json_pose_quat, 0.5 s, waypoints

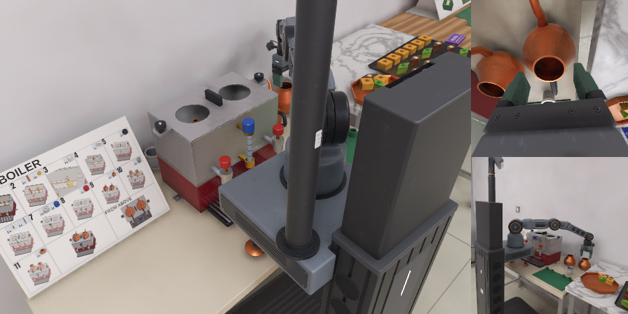R 566 -387 859, -1 0 -100, 8 -100 0, 76. Base. Camera -422 564 1604, 63 -45 -63, -61 -79 -5
{"arm": {"position": [0.566, -0.387, 0.859], "rotation": [0.000, -0.999, -0.040, 0.003], "gripper": 0.076}, "base": [0.000, 0.000, 0.000]}

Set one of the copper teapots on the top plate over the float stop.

{"arm": {"position": [0.567, -0.385, 0.835], "rotation": [0.000, -0.999, -0.044, 0.003]}}
